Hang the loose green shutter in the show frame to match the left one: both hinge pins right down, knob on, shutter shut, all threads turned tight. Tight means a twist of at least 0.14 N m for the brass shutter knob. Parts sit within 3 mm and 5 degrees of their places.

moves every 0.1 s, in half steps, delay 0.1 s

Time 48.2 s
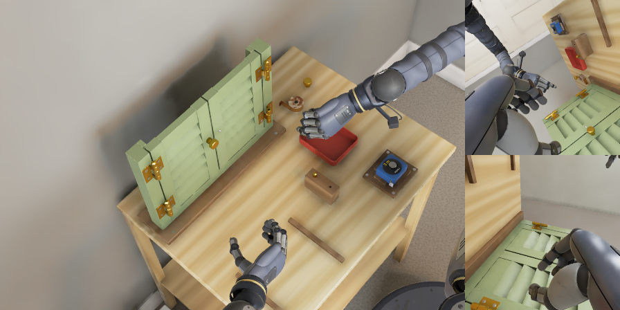C558 R521820466430557542449500414011t515529624i515565625m506543574r490541566l479539559e632788510 L487795382461529588408478466055t515489624i521418625m504418625r487417621l472416609e526786269

R526582458500486500500
R525580461500486500500
R521578467500488500500
R516574474500490500500
R507560487
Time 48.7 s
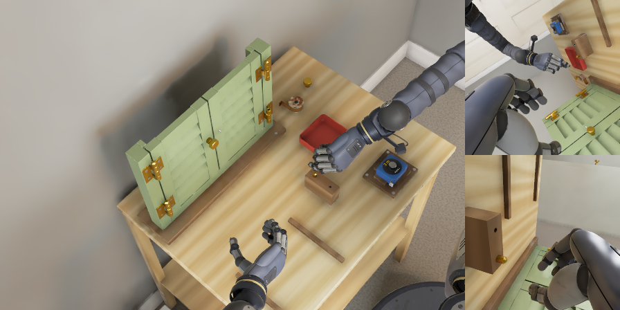C558 R527842456425558533460500408011t515529624i515565625m506543574r490541566l479539559e635799509 L487795382461529588408478466055t515489624i521418625m504418625r487417621l472416609e526786269

R501544497
R500522500
R502506499
hold
hold
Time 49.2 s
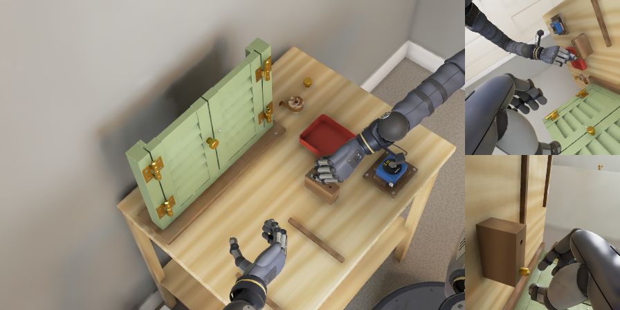C558 R527850454425558532461500408011t515529624i515565625m506543574r490541566l479539559e635805508 L487795382461529588408478466055t515489624i521418625m504418625r487417621l472416609e526786269

R498504501
R498512501
R500520500
R502522499
R502518499
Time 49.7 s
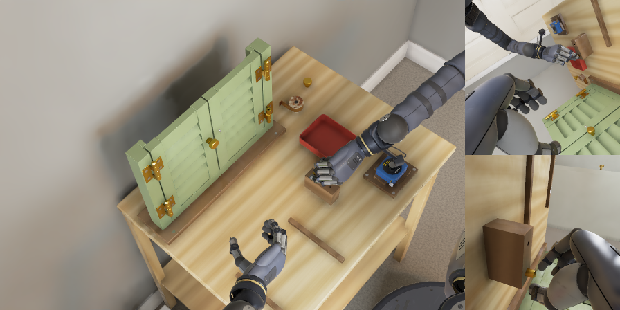C558 R527853455425558532461500408011t515529624i515565625m506543574r490541566l479539559e635806507 L487795382461529588408478466055t515489624i521418625m504418625r487417621l472416609e526786269

R500512500
hold
hold
hold
Rt500504500i500496500
Rt500505500
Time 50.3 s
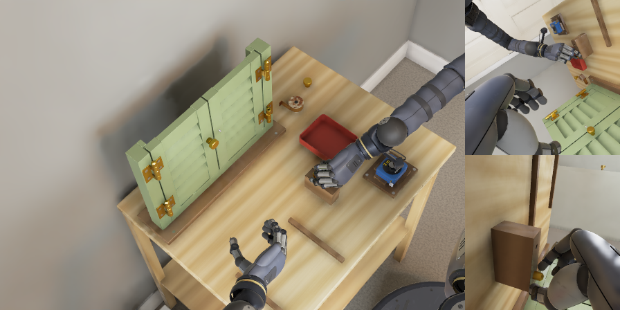C558 R527855454425558532461500408010t515529624i515565625m506543574r490541566l479539559e635808507 L487795382461529588408478466055t515489624i521418625m504418625r487417621l472416609e526786269

Ri501495500
Rt500504500i501495500
Rt500499500i501495500
Ri501494500
Ri500494500
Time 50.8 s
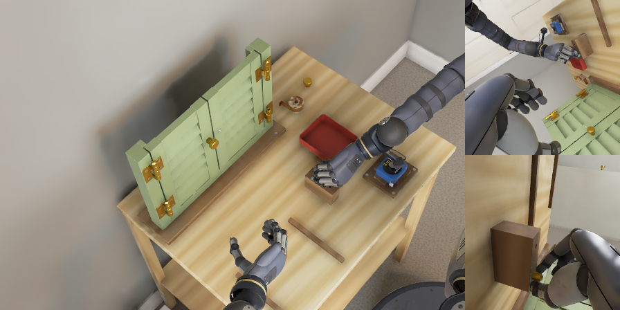C558 R527855454425558532461500408003t515533625i516559626m506543574r490541566l479539559e635808507 L487795382461529588408478466055t515489624i521418625m504418625r487417621l472416609e526786269

Rt500506499i500495498r500500499
Rt501511497i501491496m500500498r500500497l500500498
Rt502516495i503487494m500500497l501500497
R501498502i502486494m500500497r500500497
R501486502t501513496m500500497r500500497l501501497
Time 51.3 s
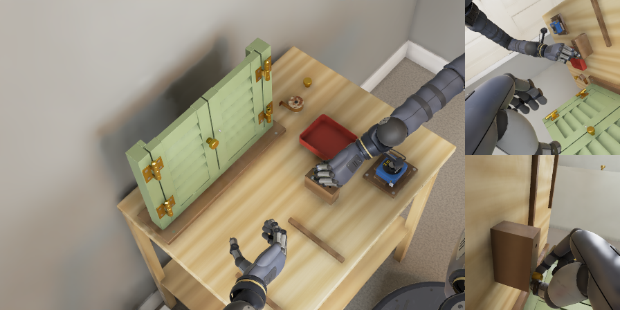C558 R527855454425558532461500408000t515535624i516557625m506543572r490541564l479539557e635808507 L487795382461529588408478466055t515489624i521418625m504418625r487417621l472416609e526786269

R501470502m500500497e494476505
R500452500m500500497r500500497l500500498e496464511
R500440500m500500497r500500497l500500498
R500436500
R498436505502502499500m500500497r500501497l500501498
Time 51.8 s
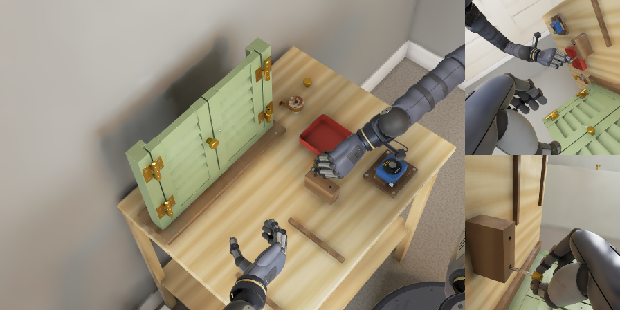C558 R527844455425558532461500408000t515535624i516557625m507544568r490541560l479540554e635801508 L487795382461529588408478466055t515489624i521418625m504418625r487417621l472416609e526786269

R484442526502508499500
R470448546500516500500
R460454563498522501500m500501497r500501498l500501498
R453458571500524500500
R452460573500526500500
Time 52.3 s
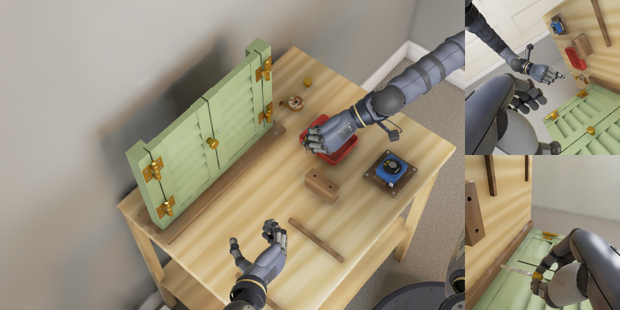C558 R520829466430558541449500414000t515535624i516557625m507544564r490542557l478541551e633793510 L487795382461529588408478466055t515489624i521418625m504418625r487417621l472416609e526786269

R452460573500526500500
R453466571501522502500
R455474563501516502500
R459484552500510500500e474486497
R461492544500506500500e474484497
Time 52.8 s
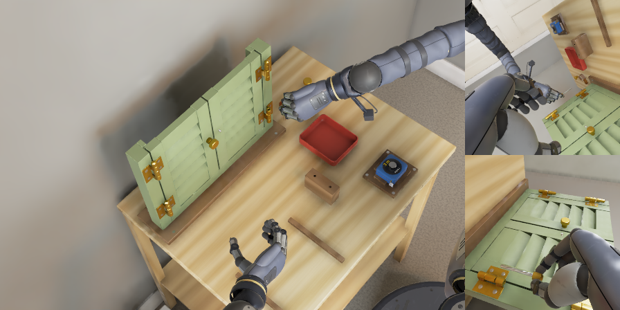C558 R508820486439558554433500425001t515535624i516557625m507545563r490542556l478542551e626790510 L487795382461529588408478466055t515489624i521418625m504418625r487417621l472416609e526786269

R466498535
R470502529
R477500521
R486502516
R493500508
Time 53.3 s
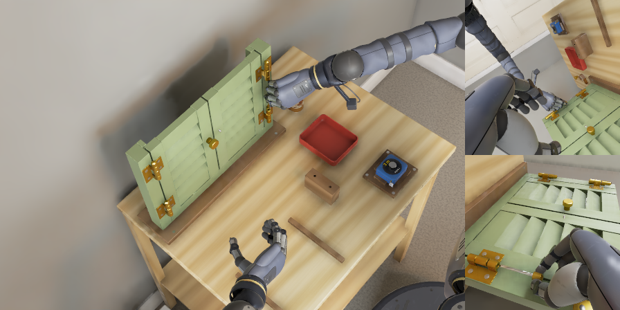C558 R500820494440558555432500427001t515535624i516557625m507545563r490542556l478542551e620787509 L487795382461529588408478466055t515489624i521418625m504418625r487417621l472416609e526787270

hold
hold
R499502498
R497506499
R497508499
R499508498
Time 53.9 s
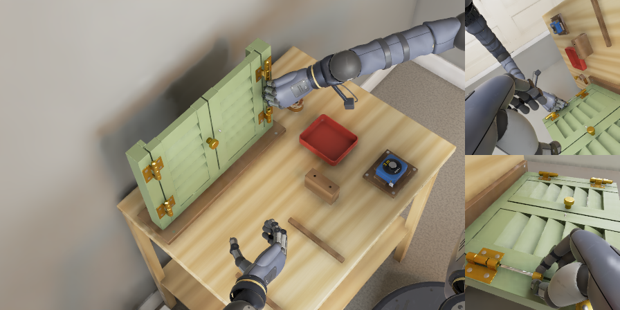C558 R498821495440558555432500426000t515535624i516557625m507545563r490542556l478542551e619788509 L487795382461529588408478466055t515489624i521418625m504418625r487417621l472416609e526787270

R500510500
R500512500
R502510499
hold
hold
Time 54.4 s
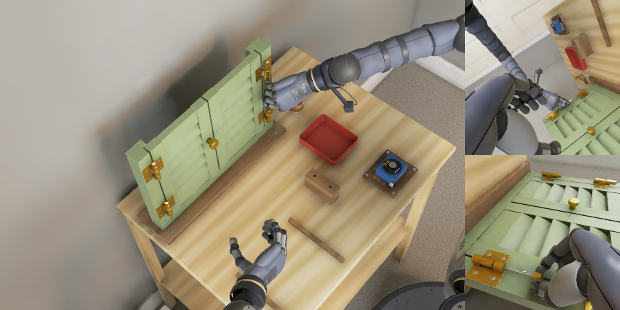C558 R499824494440558555432500427000t515535624i516557625m507545563r490542556l478542551e619789508 L487795382461529588408478466055t515489624i521418625m504418625r487417621l472416609e526787270

R500498500
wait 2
R500502500t503521492i504480492r500501500l500500501
R500506500t504526489i505475488
R500510500
R500510500t503526489i505474488
R500510500l501500500
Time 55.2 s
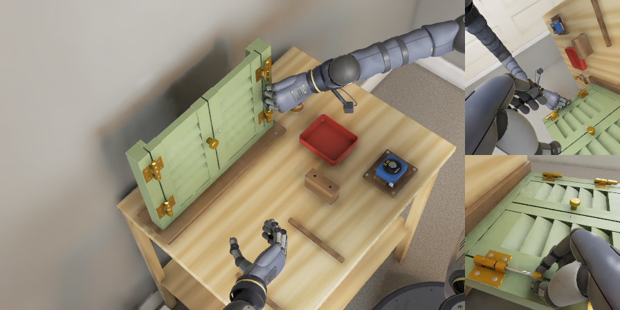C558 R498825494440558555432500426000t515536624i516556625m507545563r490543556l478542551e619790508 L487795382461529588408478466055t515489624i521418625m504418625r487417621l472416609e526787270

R500510500
R502512499
R503510501
R501510502
R500510500
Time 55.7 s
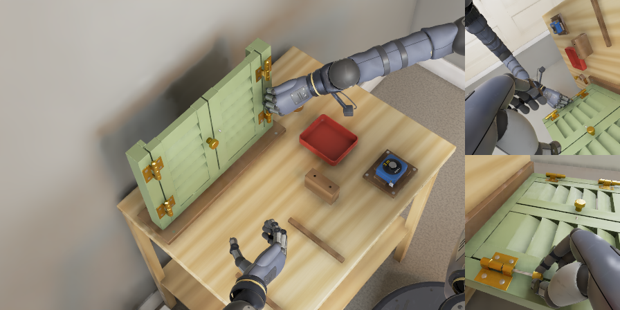C558 R499828494440558555432500426000t515536624i516556625m507545563r490543556l478542551e619791508 L487795382461529588408478466055t515489624i521418625m504418625r487417621l472416609e526787270

R500510500
R500510500
R500510500
R500510500
R500510500
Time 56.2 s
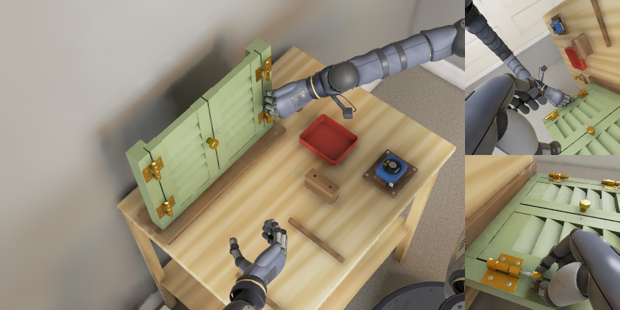C558 R498831494440558555432500426000t515536624i516556625m507545563r490543556l478542551e619793508 L487795382461529588408478466055t515489624i521418625m504418625r487417621l472416609e526787270

R500510500
R500512500
R500512500
R500510500
R500510500
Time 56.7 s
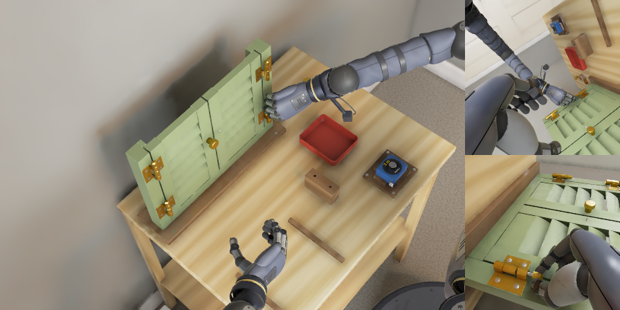C558 R498834494440558555432500427000t515536624i516556625m507545563r490543556l478542551e618795508 L487795382461529588408478466055t515489624i521418625m504418625r487417621l472416609e526787270

R500510500
R500510500
R500508500
hold
Rt505526488
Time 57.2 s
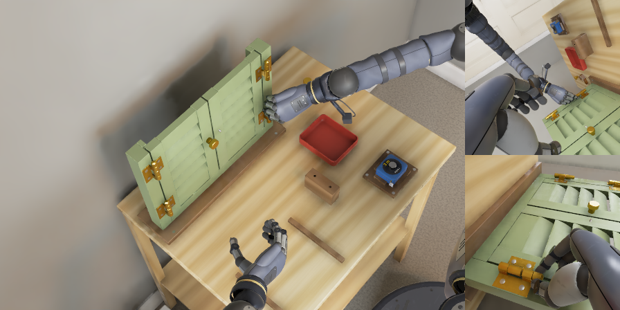C558 R499836494440557555432500427000t514536624i516556625m507545563r490543556l478542551e619796508 L487795382461529588408478466055t515489624i521418625m504418625r487417621l472416609e526787270

hold
R500506500
R500504500t502514496i502486495
R500500500t499500500i500499500
Rt500498500i500501500
Rt500498500i500502500
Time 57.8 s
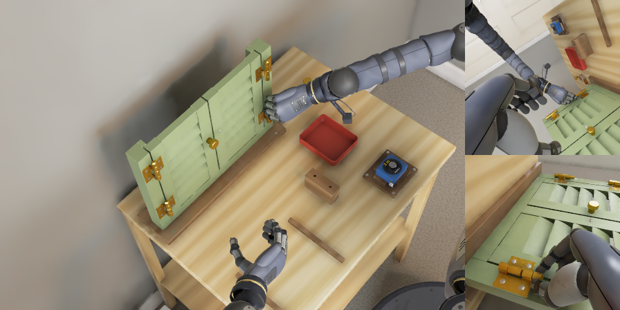C558 R499835494440558555432500427001t514535624i516557626m507545563r490543556l478542551e619796508 L487795382461529588408478466055t515489624i521418625m504418625r487417621l472416609e526787270

Rt500497500i500503500
R500498500t500495500i499506499m500500502r500499502l500499501
Rt500494500m500497504r500498504l500500503
Ri499504500m500499507r500499503l500499504
R502500499t501495500i500505500m500500504r500499506
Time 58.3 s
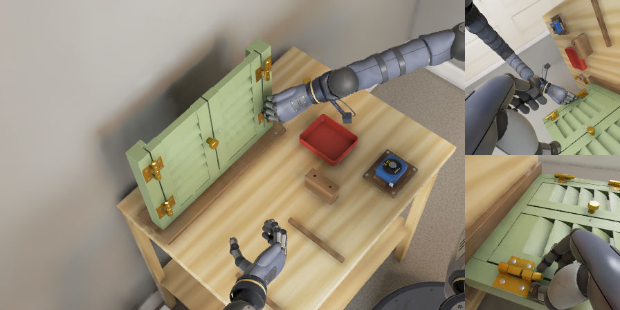C558 R499835494440558555432500427009t514530624i515563625m507544565r490542558l478541552e618796508 L487795382461529588408478466055t515489624i521418625m504418625r487417621l472416609e526787270

R511496490t501490500i500510500m500500503l501497504
R525492479t501492500i500509500m500500502r500499505l501498503
R540490469500502500500l501499503
R547486465498504501500m499501505r500500502l500500502
R548490476493508499500
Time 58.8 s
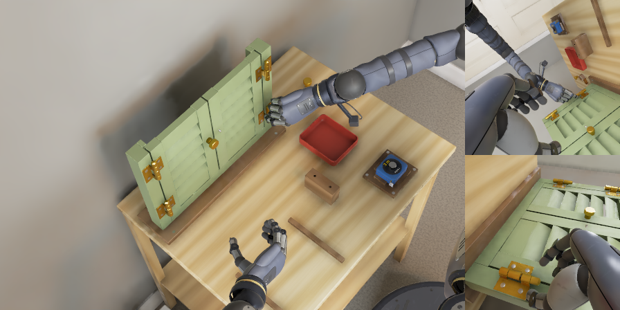C558 R504834490440558556432500427024t515520624i515574625m507543570r490540565l479539558e622796508 L487795382461529588408478466055t515489624i521418625m504418625r487417621l472416609e526787270

R544494494490514498500l500500501
R538500514486520498500m500500501
R536502527481522498500
R535504534479524497500
R534504541479528497500e530494501
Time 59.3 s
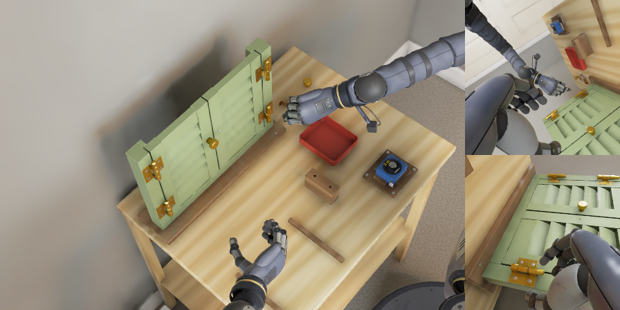C558 R516833490449565557422493438025t515519624i515575625m506543574r490540566l479539559e632798509 L487795382461529588408478466055t515489624i521418625m504418625r487417621l472416609e526787270

R533504544479528497500e530490501
R532504542479528497500
R532506542479528497500
R533506544479528497500
R533504544479528499500
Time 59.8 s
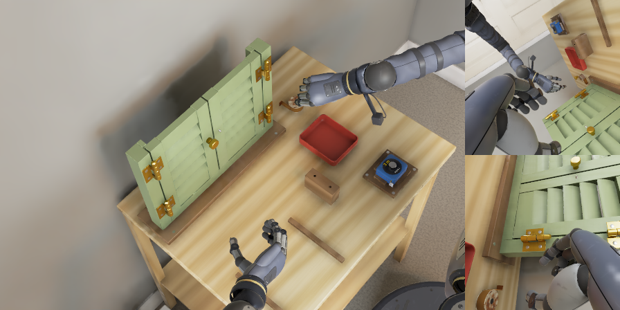C558 R526835501465577553408484463025t515519624i515575625m506543574r490540566l479539559e640796509 L487795382461529588408478466055t515489624i521418625m504418625r487417621l472416609e526786269

R534504546479530499500
R535506543479528497500
R533504544479528497500
R533504544479528497500
R531506545479528497500
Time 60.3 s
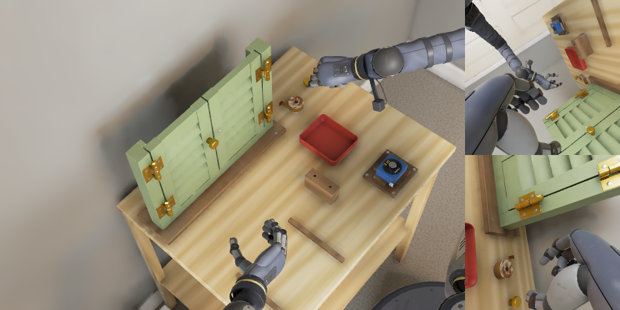C558 R536837513480588543402481493025t515519624i515575625m506543574r490540566l479539559e648794509 L487795382461529588408478466055t515489624i521418625m504418625r487417621l472416609e526786269

R524506544479528497500
R514508542479528497500
R501510542479528497500
R488510544479528497500
R477510543479528497500e460504504
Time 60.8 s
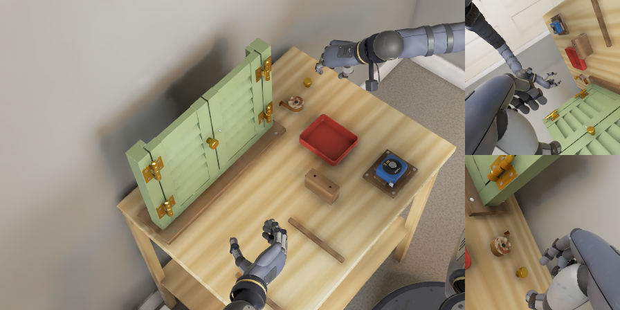C558 R541839525492596528404485523025t515519624i515575625m506543574r490540566l479539559e649794509 L487795382461529588408478466055t515489624i521418625m504418625r487417621l472416609e526786269

R468512543479528499500
R462514541481526498500
R461518538481526498500
R463522534483524497500
R470530530486520498500
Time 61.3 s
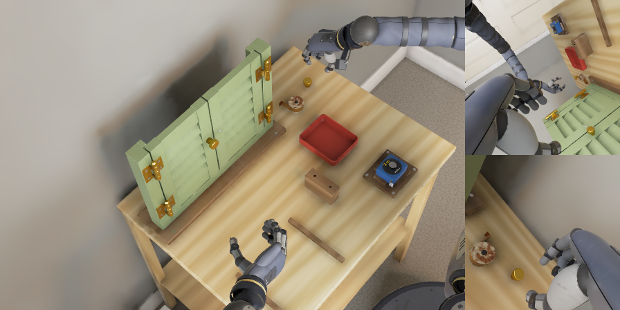C558 R533843536498600509413494549025t515519624i515575625m506543574r490540566l479539559e635797509 L487795382461529588408478466055t515489624i521418625m504418625r487417621l472416609e526787269

R479548521491514500500
R487564513494510501500
R495560507
R499544503
R500522500
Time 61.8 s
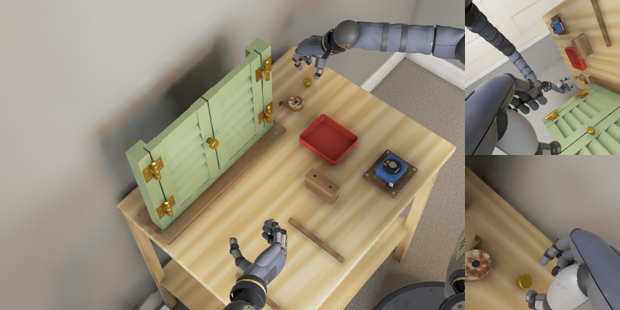C558 R528857541500600499420500560025t515519624i515575625m506543574r490540566l479539559e625802508 L487795382461529588408478466055t515489624i521418625m504418625r487417621l472416609e526787269

R502506499
hold
R500500500
Rt500502500i500498500
R500506500t500506500i501493499m500500499
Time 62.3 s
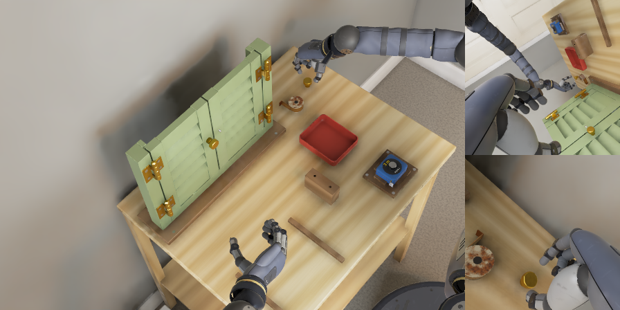C558 R528860541500600500420500560025t515519624i515575625m506543574r490540566l479539559e625803507 L487795382461529588408478466055t515489624i521418625m504418625r487417621l472416609e526787269

R500514500t500502500i500498500m500501500
R500522500t500508499i500492499m500500499r500500499l500500499
R500526500t499498500i499502500m500500501r499500500l500500501
R500522500l500500501e493504499
R500516500t500496501r500500501l500500501e497498499
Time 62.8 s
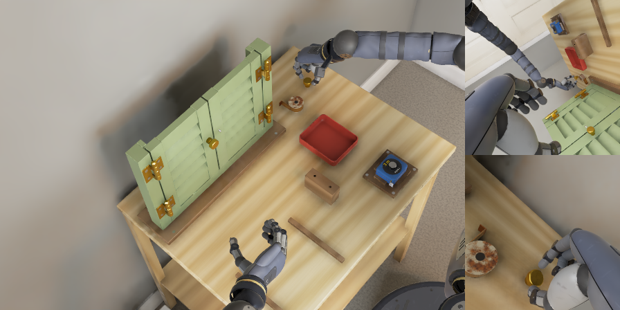C558 R527865541500600500420500560017t515524624i515570625m506543574r490540565l479539560e625805507 L487795382461529588408478466055t515489624i521418625m504418625r487417621l472416609e526787269

hold
hold
hold
Rt500505500i500497500
Rt500506500
Rt500506500i500496500
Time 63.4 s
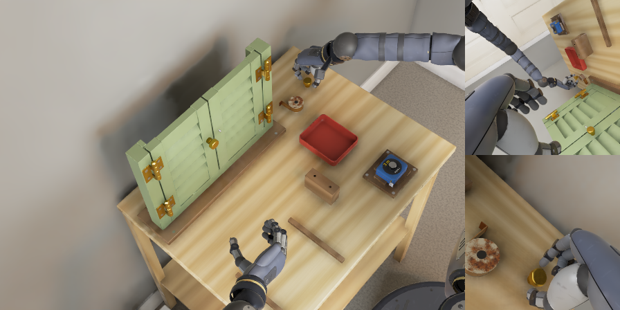C558 R527866541500600500420500560019t515523624i515571625m506543575r490540566l478539560e624805507 L487795382461529588408478466055t515489624i521418625m504418625r487417621l472416609e526786269

Rt500505500i500496500
Rt500504500
Rt500504500i500496500
Rt500499500i500496500
Rt500501500i500501500
Rt500506498i500495499m500500499r500500499l500500499
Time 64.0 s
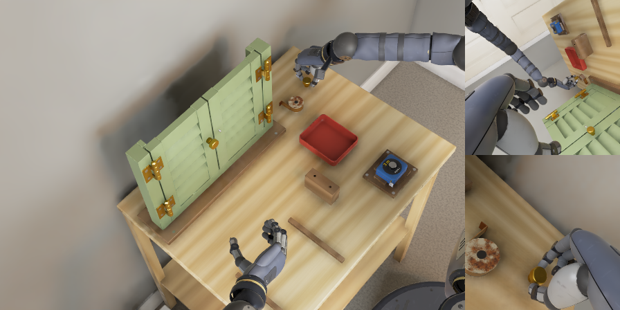C558 R527866541500600500420500560011t515529625i515567625m506543575r490540566l478539560e624805507 L487795382461529588408478466055t515489624i521418625m504418625r487417621l472416609e526786269

Rt501513496i501491497m500500497r500500497l501500497
R500496500t501515495i502487496
R500478500t501513496i502487496m500500497r500500497l501501497
R502452499m500500497r500500497l501500497
R507426492i502487497m500500497
